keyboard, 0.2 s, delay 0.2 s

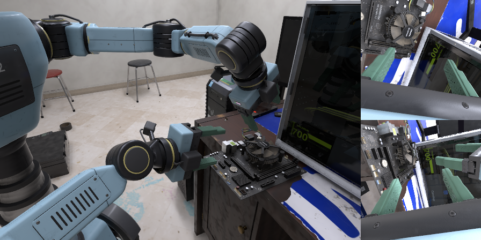R 71 301 415, 81 25 52, 21 -97 14, 70. L 204 255 490, 45 83 33, 67 -56 49, 84. Camera 431, -1 48 88, 100 3 0

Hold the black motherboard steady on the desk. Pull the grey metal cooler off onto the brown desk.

R> f18 L> f18
